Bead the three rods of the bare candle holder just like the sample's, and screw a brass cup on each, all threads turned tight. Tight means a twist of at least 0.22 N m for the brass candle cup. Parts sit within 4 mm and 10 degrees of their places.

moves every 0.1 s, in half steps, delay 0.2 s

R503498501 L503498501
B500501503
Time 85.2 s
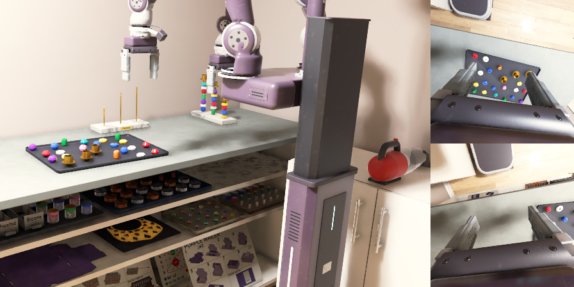C516 R508575694500600500427500432094e546459694 L441560647499600500427500432094e488452636

B502502511
B503505523
B504508534
B506510544
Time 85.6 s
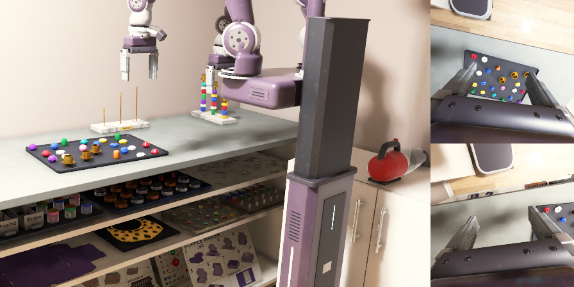C516 R505575692500600500429500429094e543459693 L441560642499600500430499429094e487452633

B507511553
B508513561
L504498499 B509515567
B509516572
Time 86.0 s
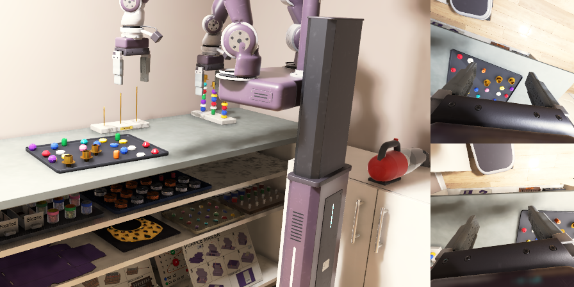C516 R493575681500600500441500419094e531459688 L437560621499600500442500419094e485452620

B509517575
B510517576
B510517575
B509517574
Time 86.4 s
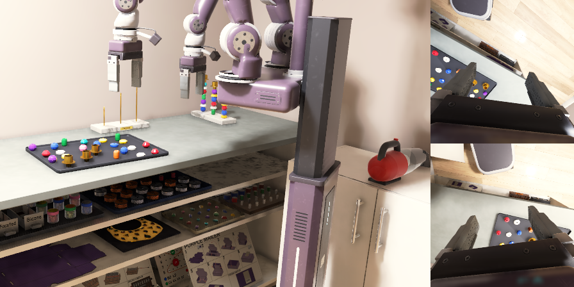C516 R480575661500600500461500408094e515459677 L439560590499600500462500408094e486452600

B508516570
R506498501 B508514564
B508512557
B506510548
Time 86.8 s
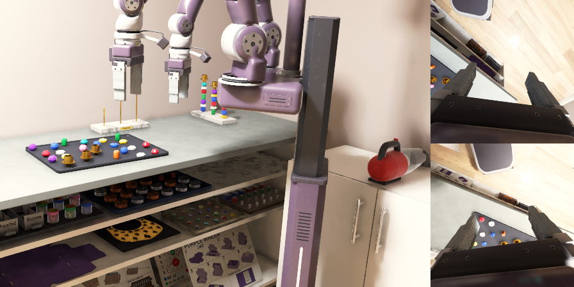C516 R472575640500600500482500402094e503459663 L447560562499600500482500402094e491452582

B505509539
B504506528
B502504517
B501502508
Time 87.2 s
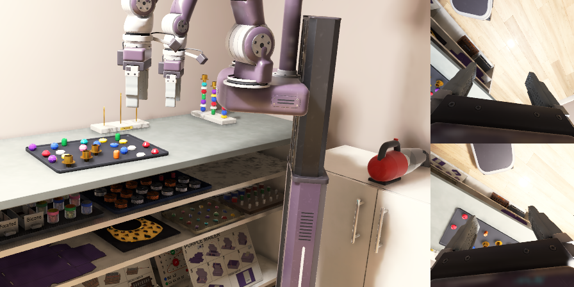C516 R469575628500600500494500400094e497459654 L455560547499600500495500400094e496452573

B502500507
B504500516
B507502528
B509502538
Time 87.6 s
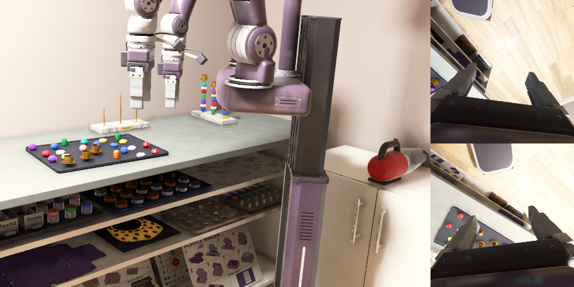C516 R469575625500600500498500400094e496459652 L457560544499600500499500400094e497452570

B511503548
B514504557
B516504564
B516504569
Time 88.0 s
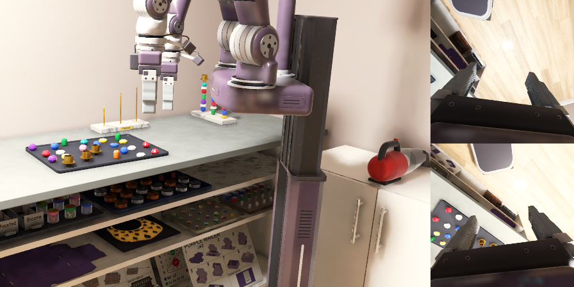C516 R466575613500600500512500401094e489459644 L466560532499600500513500401094e502452563

B517505574
B518505576
B518505577
B518505576
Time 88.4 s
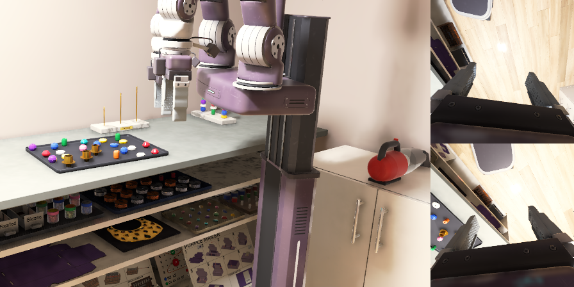C516 R465575595500600500534500406094e480459630 L483560515499600499535500406094e511452554

B517505572
B516505568
B515504562
B513503555
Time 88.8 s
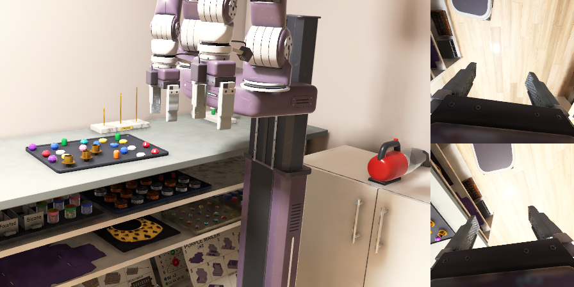C516 R468575577500600500555500416094e475459615 L504560503500600499555500416094e522452547

B511503547
B509502537
B506501525
B504501515
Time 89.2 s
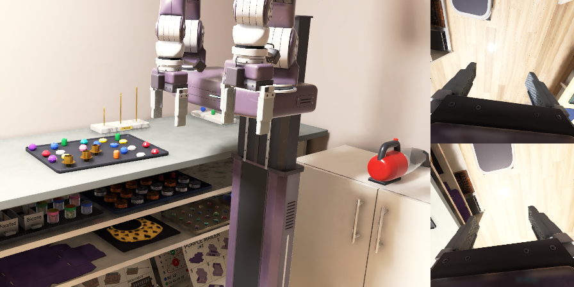C516 R473575566500600500566500425094e474459604 L519560498500600499567500425094e530452545

hold
hold
hold
R491502516502508499500
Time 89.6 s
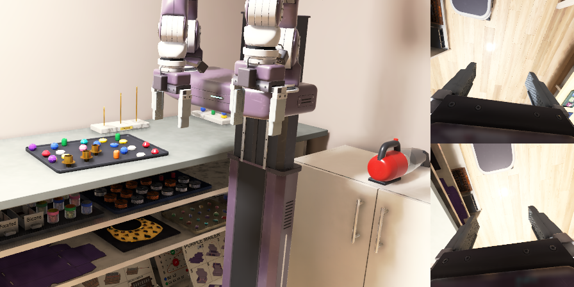C516 R473575564500600500568500427094e474459602 L521560497500600499569500427094e532452544

R480504531501518497500
R470506544502528495500
R463508553503534497500
R460510557503536497500
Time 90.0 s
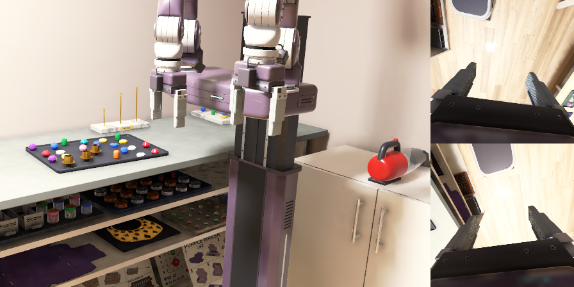C516 R469576569502600501558499419094e471459604 L521560497500600499569500427094e532452544

R463510558504536494500
R462510556504536494500
R460510557502536495500
R461510558502536495500
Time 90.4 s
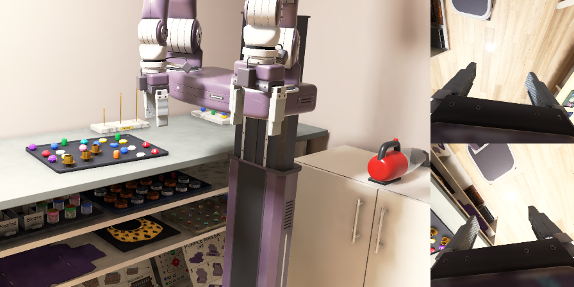C516 R461578581507600502534499406094e464458608 L521560497500600499569500427094e532452544

R462510556502534495500
R462510556502536495500
R462512556502536495500
R462512556500536496500
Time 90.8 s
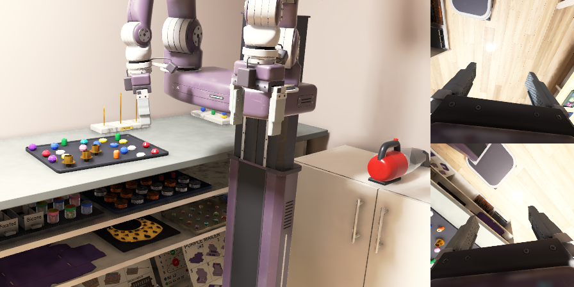C516 R452581593513599500506499400094e456458613 L521560497500600499569500427094e532452544

R462510556500536496500
R462512556500536496500
R461512554500536496500
R461510554500536496500
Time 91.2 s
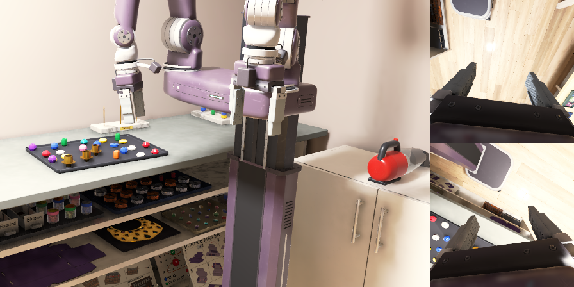C516 R443583605517598495478499402094e447460621 L521560497500600499569500427094e532452544

R461512554500536496500
R461512554499536496500
R460512552499536496500
R460510552499536496500
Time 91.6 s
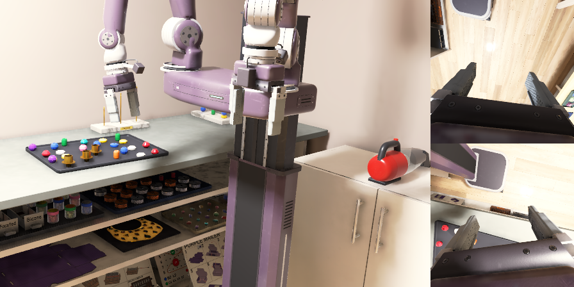C516 R434586617520597488452499412094e439463630 L521560497500600499569500427094e532452544

R459510553499536496460
R459512553499536496460
R460512550497536497460
R458510551497536497477
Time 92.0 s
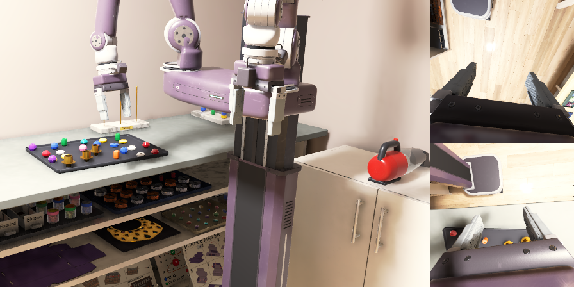C516 R425588628519596480429500429054e431466641 L521560497500600499569500427094e532452544

R458510551497536497500
R458512551497536497500
R456512552495536498500
R456510552495534498500
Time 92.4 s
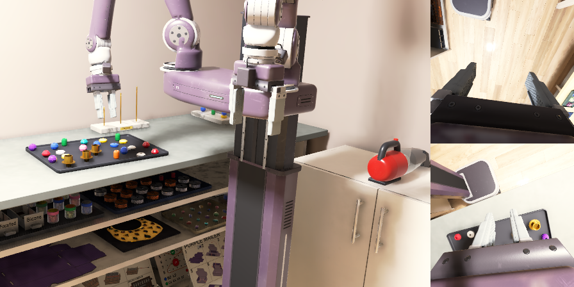C516 R415591639515595472412500452031e426470653 L521560497500600499569500427094e532452544

R457510554495536498500
R456510552496536500500
R456510552496536500500
R458510551496536500500
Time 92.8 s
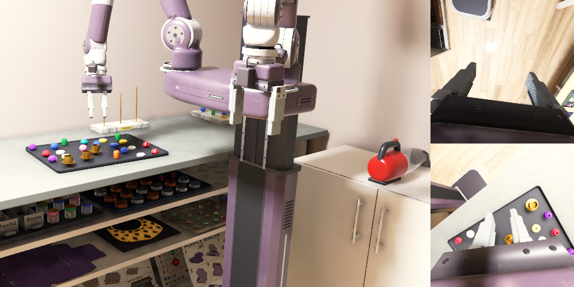C516 R405593651508593464403500478031e423475664 L521560498500600499569500427094e532452544

R458510551496536501500
R454510553494538502500
R457510554494536500500
R457510554496536501500
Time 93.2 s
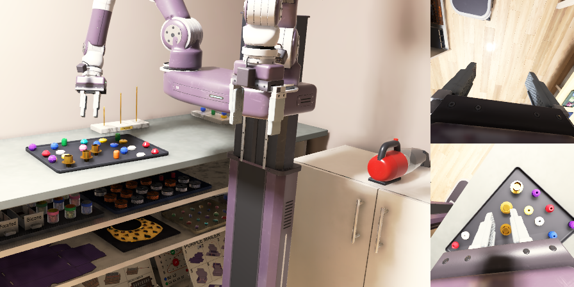C516 R395596662498591459400500506031e422481673 L521560498500600499569500427094e532452544

R456510552494536502500
R456510552495536504500
R455510554495536504500
R455510554495536504500
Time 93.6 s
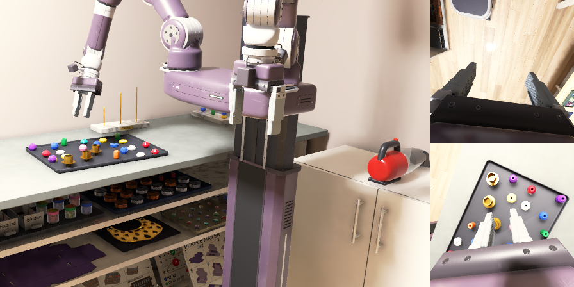C516 R385599674485589457406501533031e421487681 L521560498500600499569500427094e532452544

R457508554497536503500
R455508554497538503500
R455510554496538506500
R457510554496536506500
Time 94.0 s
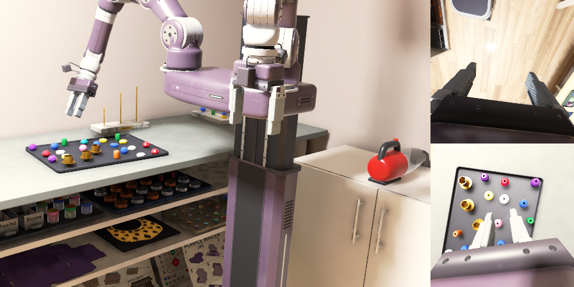C516 R375601687472587459418501558031e421493688 L521560498500600499569500427094e532452544

R459508553498534505500
R463506543498528505500
R474504532500522504500
R488500518501512504500
